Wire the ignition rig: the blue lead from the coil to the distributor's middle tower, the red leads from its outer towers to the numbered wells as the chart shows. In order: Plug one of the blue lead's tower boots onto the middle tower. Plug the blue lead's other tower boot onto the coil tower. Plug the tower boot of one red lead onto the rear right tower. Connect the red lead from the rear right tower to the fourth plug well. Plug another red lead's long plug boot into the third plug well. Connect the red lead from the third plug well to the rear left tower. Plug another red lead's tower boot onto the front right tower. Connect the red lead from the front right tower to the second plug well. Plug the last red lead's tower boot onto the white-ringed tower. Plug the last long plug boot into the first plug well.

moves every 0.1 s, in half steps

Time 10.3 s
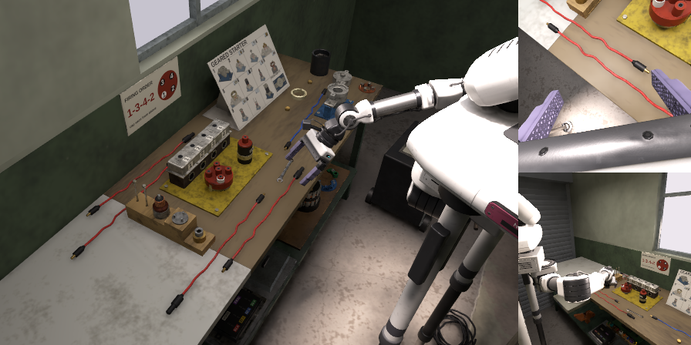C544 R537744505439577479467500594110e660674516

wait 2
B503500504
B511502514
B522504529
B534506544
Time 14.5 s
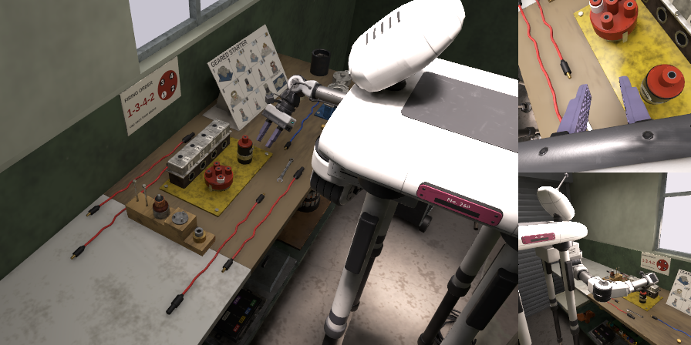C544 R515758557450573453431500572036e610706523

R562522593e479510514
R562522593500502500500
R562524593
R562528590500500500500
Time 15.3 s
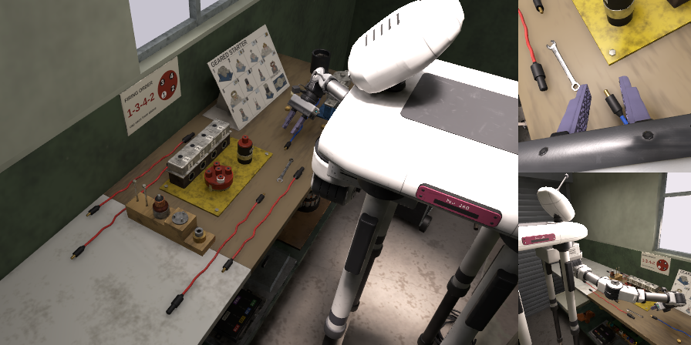C544 R538771591448571452432500573036e592714533

R503526510
R499510504
hold
R500500500
R500502500
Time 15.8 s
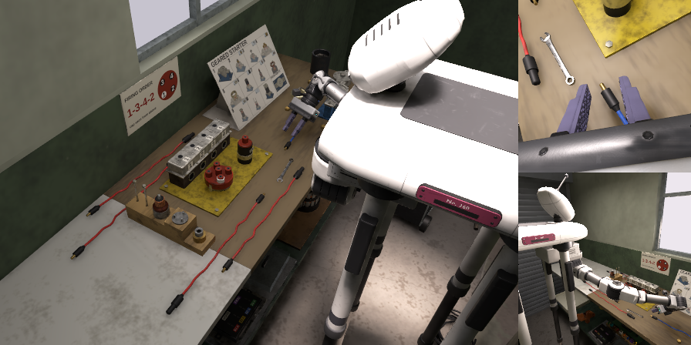C544 R539774592448571452432500573036e589716534

R498516499501502498500
R498534496
R498544496
R498546499
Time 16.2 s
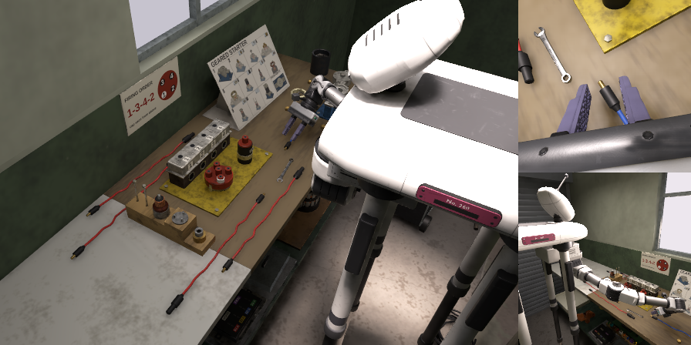C544 R539780592448571453432500574036e589718533

R500544500
R500538500
R500530500500500497500
R500522500
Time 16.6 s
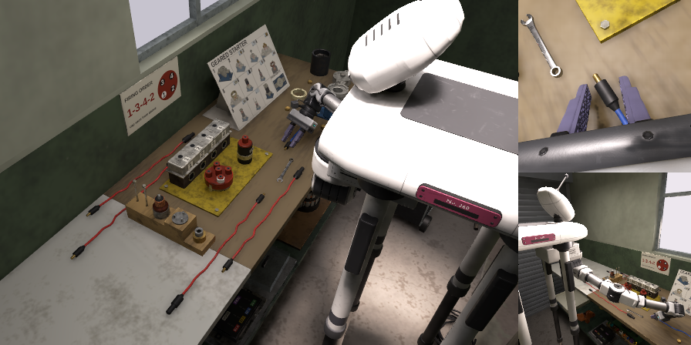C544 R538788592448571452432500574036e585722534

R500512500
hold
hold
R500500500500500500464
hold
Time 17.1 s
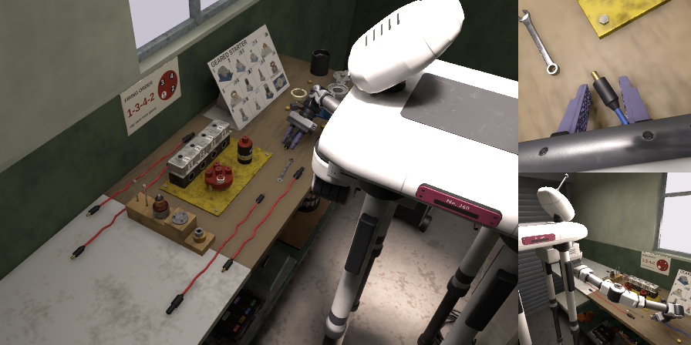C544 R538789592449571452432501574036e585723534

hold
hold
hold
R500504500
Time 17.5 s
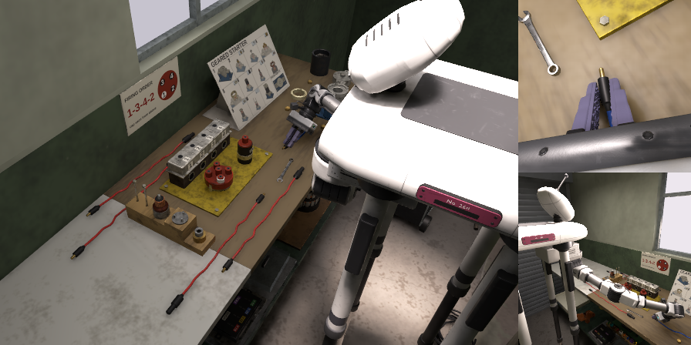C544 R538789592449571452432500574012e585723534

R500500500
R497482498
R492458494502500501500
R484444488509498502500
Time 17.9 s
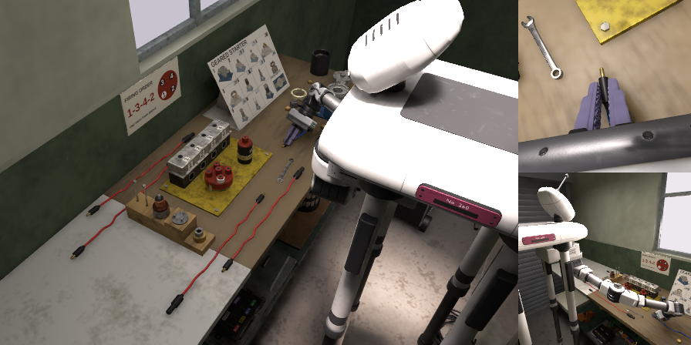C544 R538785591449572452432500573011e588721533

R478446480519496502500e571458478
R468450470528494504500e580458469
R461456462533492503500e577464464
R455462460536490503500
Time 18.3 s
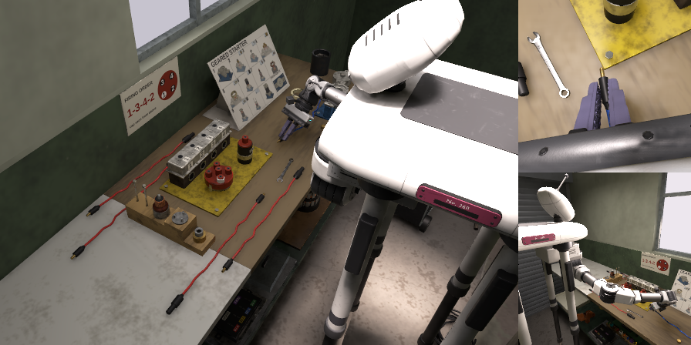C544 R532775585449578464429486569011e603713527

R452466457537490501500
R451470456538490500500
R452472454537488499500
R454474456537486496500
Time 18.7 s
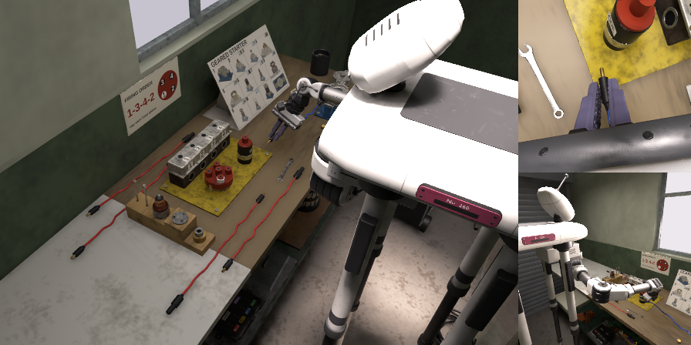C544 R522768576452586483424469558011e613706521

R452476457537486496500
R451476456537486496500
R452476454536488493500
R452476454536488490500
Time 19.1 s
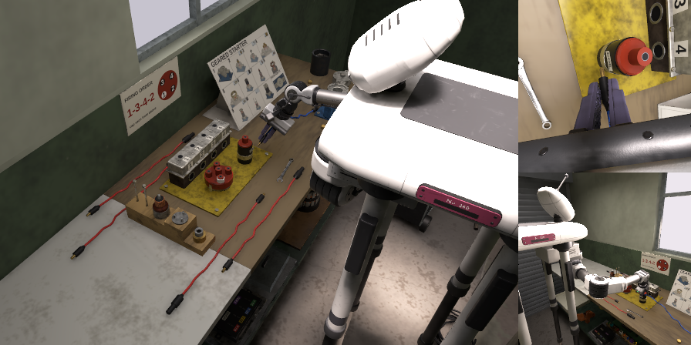C544 R512764567456590503418459541011e615697520

R451478456536486490500
R451478456534486489500
R451478456534486486500
R452478457534486486500
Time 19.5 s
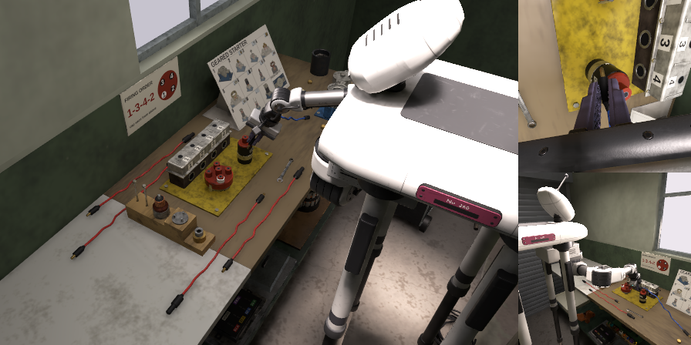C544 R502759558463590522412458522011e609686523

R452480457532486485500
R452480457532488482500
R452478457533488480500
R454478458533488480500
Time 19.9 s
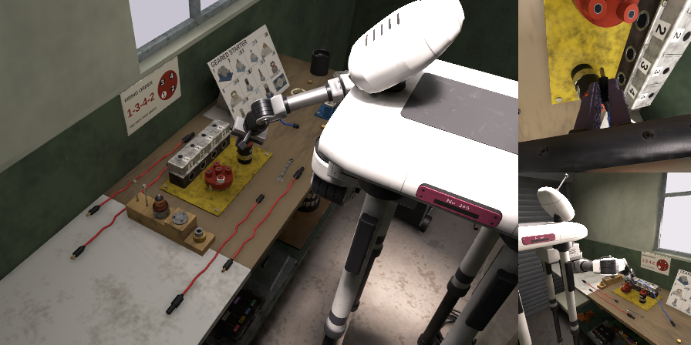C544 R493755550470588538407465506011e596677529

R455478460532488479500e402470530
R455480460530490478500e401496534
R457484461530490478500e392506529
R459492462530490475500e385498523
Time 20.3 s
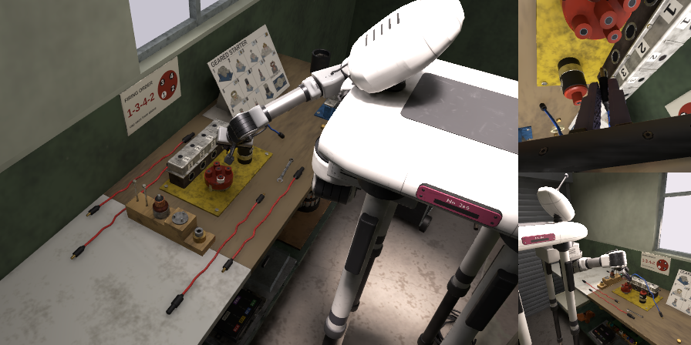C544 R483751540479580557402482490011e576674535

R462496465527492476500e384506518
R468504472522494479500e402524514
R478516480517496485500e426526510
R486528486510496490500e451520507
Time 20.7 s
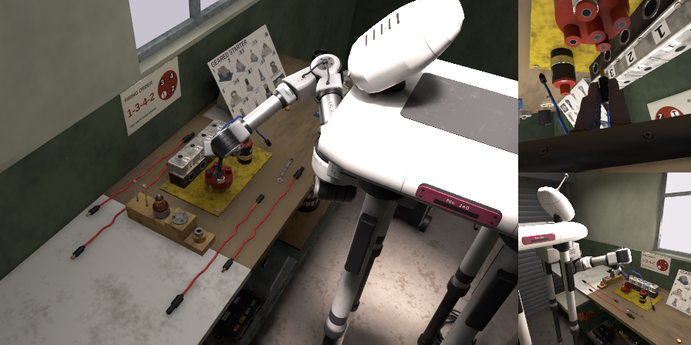C544 R476752534488572569401499484011e556677538

R492534491
R495524496
hold
hold
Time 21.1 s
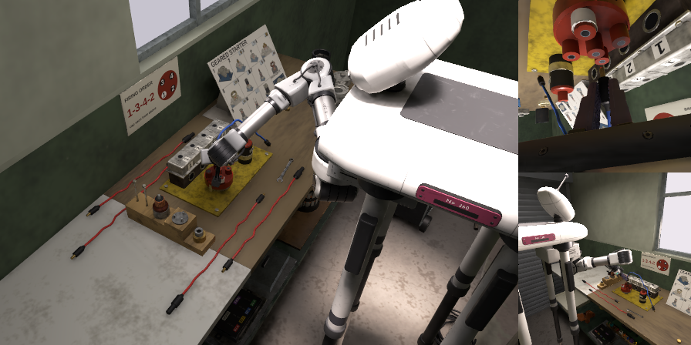C544 R475756533488571570402501483012e551680539

hold
R505508497
R508516493502500501500
R506520492
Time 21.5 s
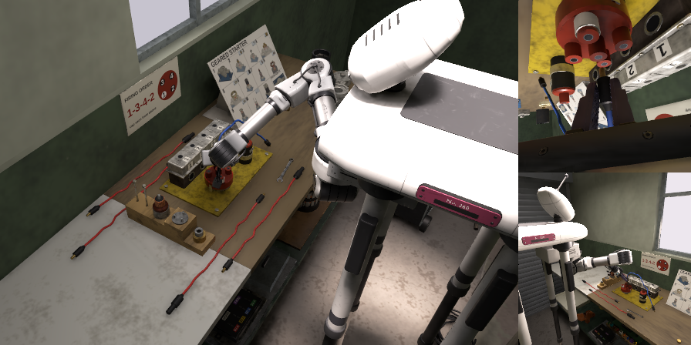C544 R476757532488571570402501483015e551680539

R504520495
R501520498
R500518500
R500516500
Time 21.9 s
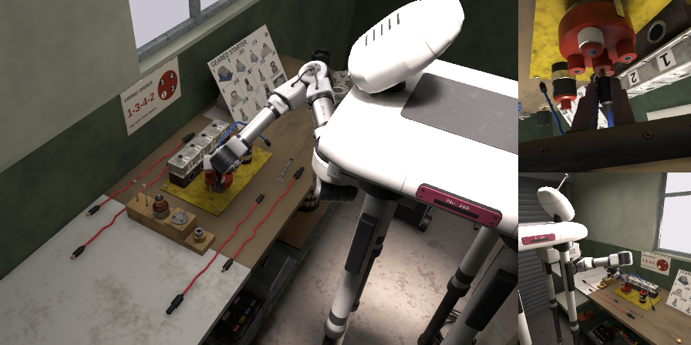C544 R476762532488570570402500483016e550683539

R500520500
R502522501
R502522501
R500526503
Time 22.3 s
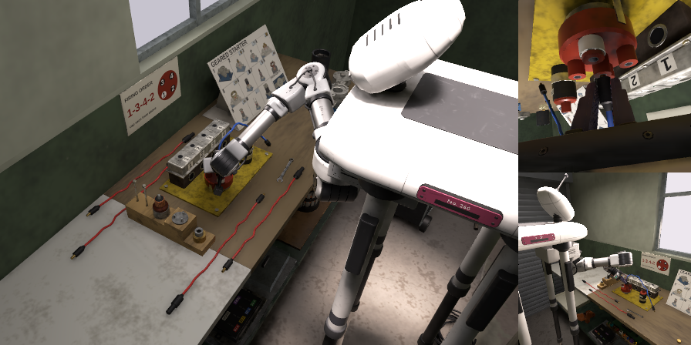C544 R476763532487569571402500483016e548684540

R500530503
R500530503
R500520503
R502512501
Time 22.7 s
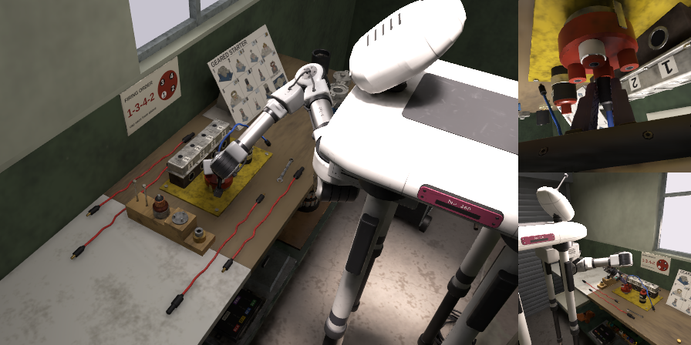C544 R476765531487568572402500483017e548685540

R502502501
R502498501
R502496501
hold
